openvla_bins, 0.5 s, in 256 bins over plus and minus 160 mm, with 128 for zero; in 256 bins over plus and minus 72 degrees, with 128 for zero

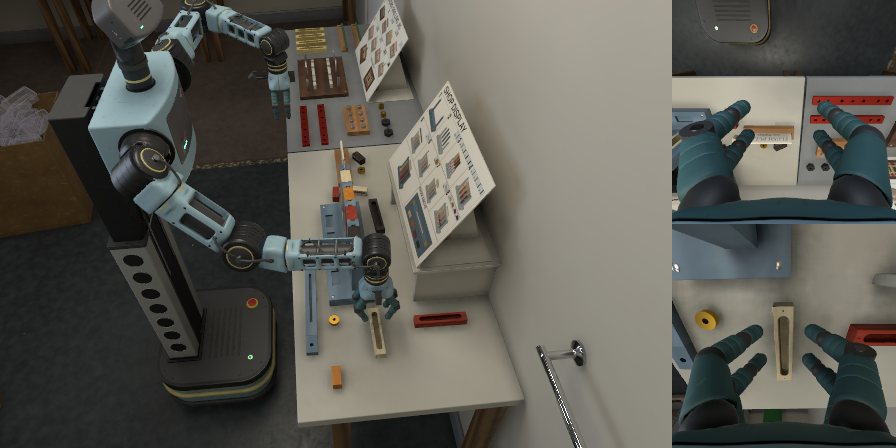R 102 223 1315, 4 72 70, 100 -8 2, 43, tips 18 -29 131, 19 29 131, -19 29 131, -19 -28 132. L -173 -378 1646, 3 68 73, -8 -73 68, 69, tips 18 43 131, 19 -43 131, -19 -43 131, -19 43 131. Base. Camera 1180, -4 -68 -73

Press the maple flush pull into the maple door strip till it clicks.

129 145 144 128 128 128 98 128 128 128 128 128 128 128 128 128 128 128 128 128 128 128 128 128 128 158 128 128 128 128 128 128 128 128 128 128 128 128 128 128 128
